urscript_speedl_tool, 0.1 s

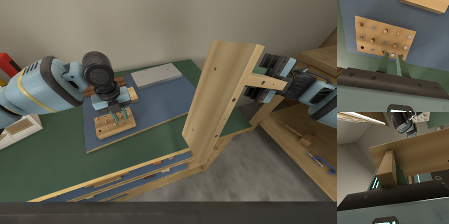R 162 164 249, -93 -29 -21, -20 91 -35, 18. L -185 388 298, -1 100 1, 90 0 44, 22. Base. Head 0 50. Camera 467, 0 77 64, 100 0 0

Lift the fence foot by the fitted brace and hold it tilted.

speedl(in_tool([-0.025, 0.026, -0.033, 0.34, -0.01, -0.07]), a=5) # right
rq_move(255) # right
speedl(in_tool([0.000, 0.000, 0.000, 0.00, 0.00, 0.00]), a=5) # left
rq_move(203) # left
set_base([0.000, 0.000, 0.00])
set_head([0.00, 0.00])
